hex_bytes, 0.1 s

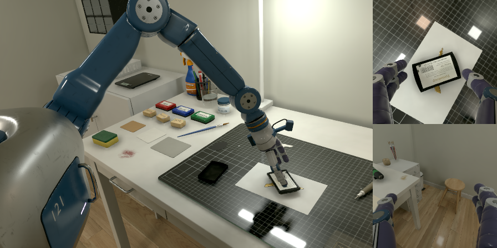R 174 390 -20, 90 27 -33, -31 -10 -94, 126, tips 0 -75 146, 12 74 147, -12 74 147. L 206 521 693, 39 91 -14, -24 -4 -97, 95, tips 0 56 146, 12 -55 147, -12 -57 148. Camera 579, -6 45 89, 99 12 0

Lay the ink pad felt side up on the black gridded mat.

80080080080080080000080080080080080080080080080080C7FA7ED7998408BB3C58008347F68007CA7F68007D57F6
